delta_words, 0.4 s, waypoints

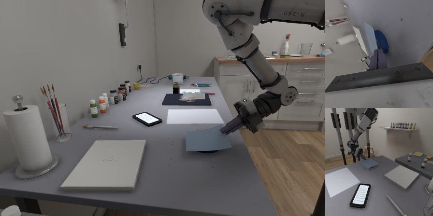R 201 294 570, -84 53 -11, 53 85 7, 1. Camera 343, -1 33 94, 100 4 0

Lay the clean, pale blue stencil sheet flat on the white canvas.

R left 15 up 100 near 10 ccw 1 tipleft 2 close 1
